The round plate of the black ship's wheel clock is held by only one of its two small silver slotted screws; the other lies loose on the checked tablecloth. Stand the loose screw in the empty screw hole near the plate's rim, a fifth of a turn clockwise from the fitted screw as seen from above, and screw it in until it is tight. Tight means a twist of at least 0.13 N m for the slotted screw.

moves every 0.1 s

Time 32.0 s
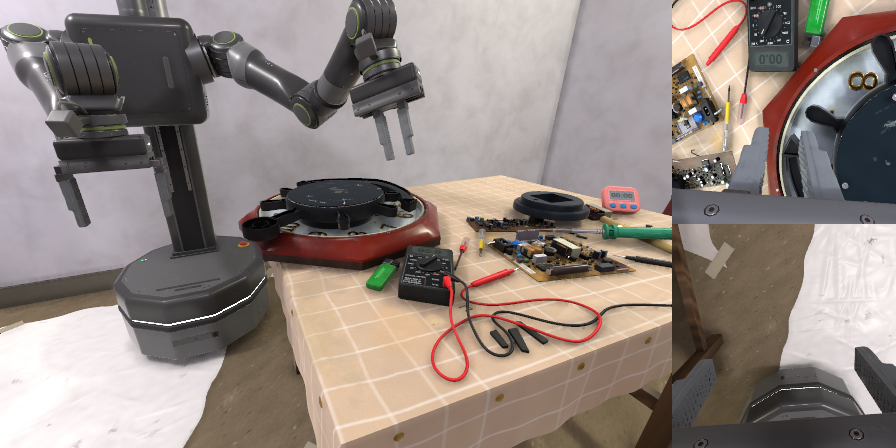C521 R414541369500600500405500468110e367511419 L529521382523594474411531534024e487498457

L536490500486479500500
L536489500485480501500
L537489500485481502500
L536490500485481503500
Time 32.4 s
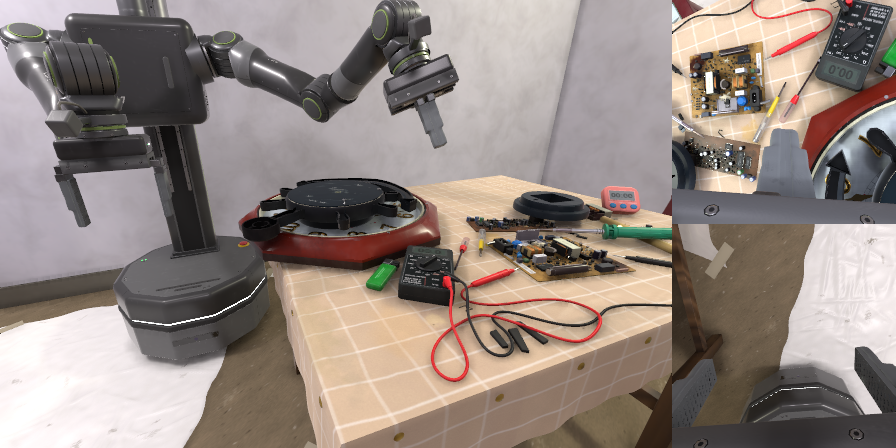C521 R414541369500600500405500468110e367511419 L546517383532587463406533497000e492494462

L536490500485481504500
L537491500485481505500
L537491500485481506500
L535491501485482506500
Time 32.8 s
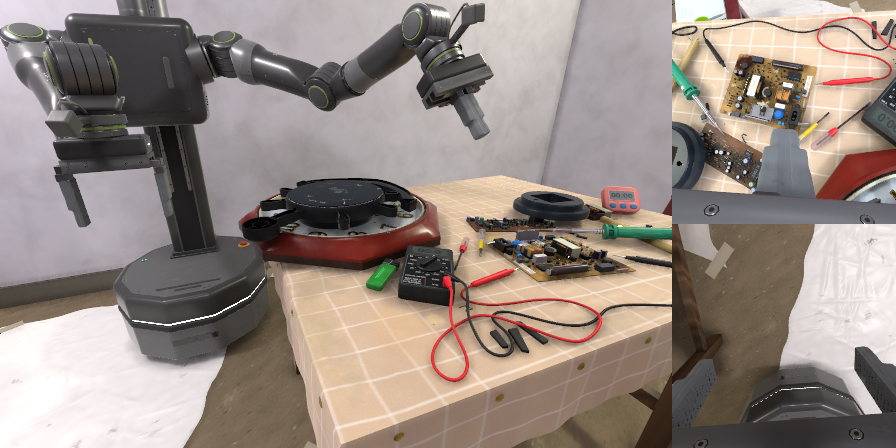C521 R414541369500600500405500468110e367511419 L563513383538580454410522463000e495487462

L528492501488486505500
L520494501491490503500
L512495501494494502500
L507497501496496501500
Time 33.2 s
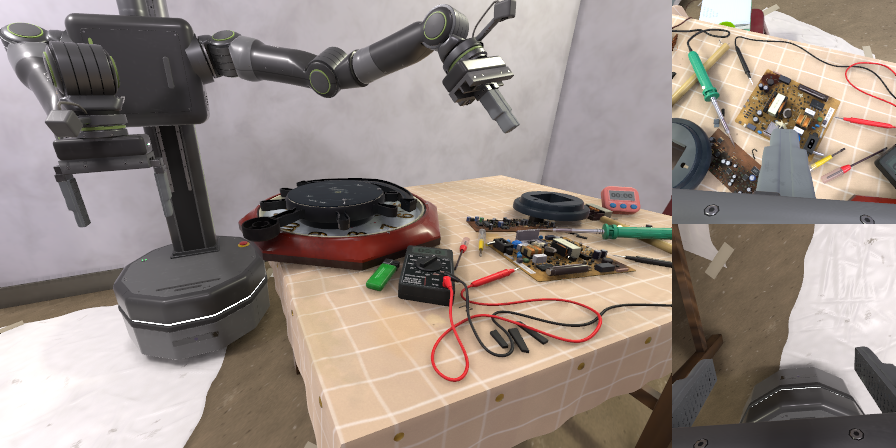C521 R414541368500600500405500468110e367511419 L574511383542575449416510446000e496480460

hold
hold
L497499502500500500500
hold
hold
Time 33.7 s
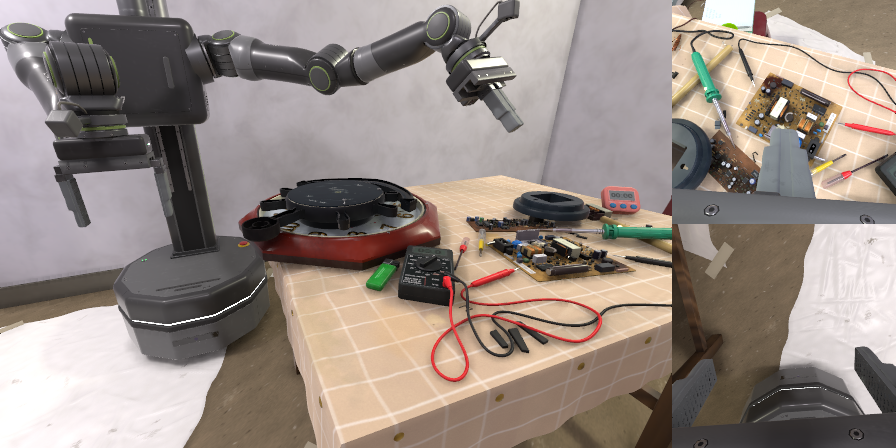C521 R414541369500600500405500468110e367511419 L575511383542574448417509445000e496479460

L498498501
R499501501 L498499501
R499505501e500504498 L497504502e498503497
R499512501e500511498 L497511502e499511498
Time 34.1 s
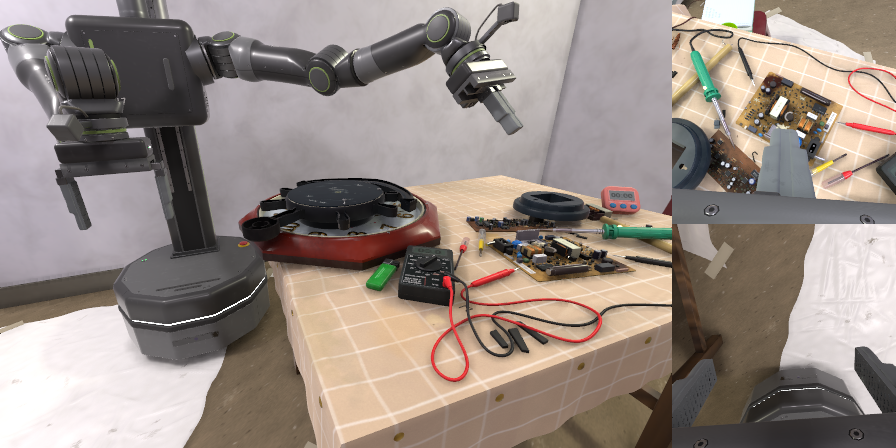C521 R413543369500600500405500468110e367512419 L575513383542575448417509445000e496479460

R499518500e500517498 L498517502e499516497
R499522500e500520498 L498522501e498519497
R499526501e499522499 L497526501e498521497
R499524501e500521499 L497523502e498520497
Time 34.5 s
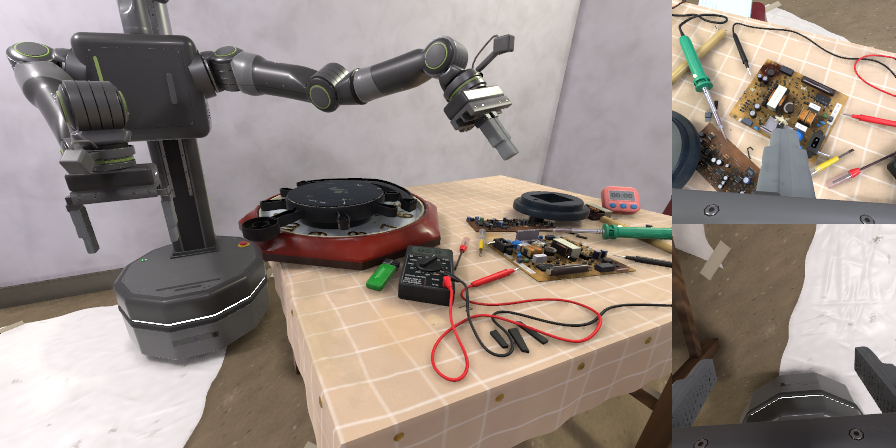C521 R414554369500600500405500468110e366522419 L575524383542575448417509445000e496489459

R499520501e500519498 L498519502e499518497
R499520501e500519498 L498519502e499518497
R499520501e500519498 L497519502e499518497
R499520501e500518498 L497519502e499518497
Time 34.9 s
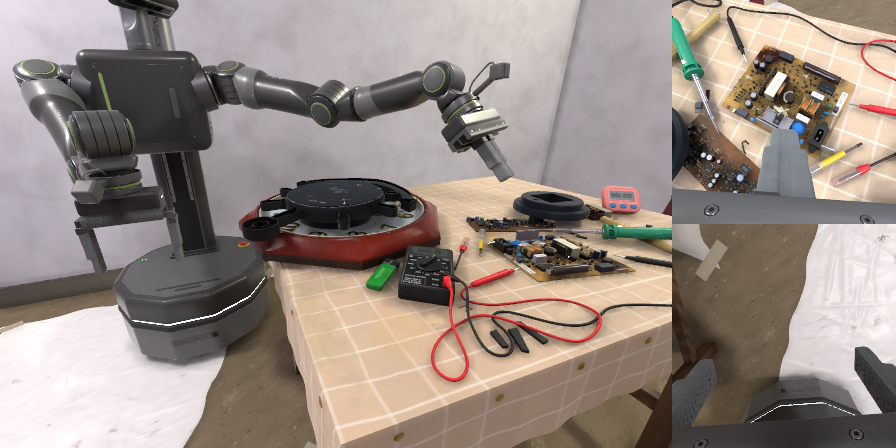C521 R414563369500600500405500468110e366531419 L575533383542575448417509445000e496498460

R499517500e500517498 L498516502e499516497
R499518500e500518498 L498517501e499516497
R499519501e500519498 L498518501e499517497
R499520501e500519499 L498520501e499519497
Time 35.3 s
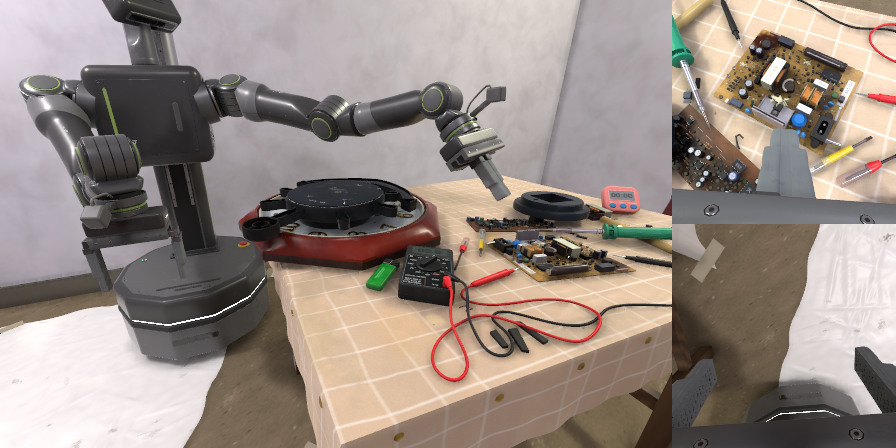C521 R413572369500600500405500468110e366540419 L575542383542574448417509445000e496507459

R499520501e500519498 L498519502e499518497
R499517500e500518498 L498516502e499517498
R499511500e501514497 L498510502e499514498
hold
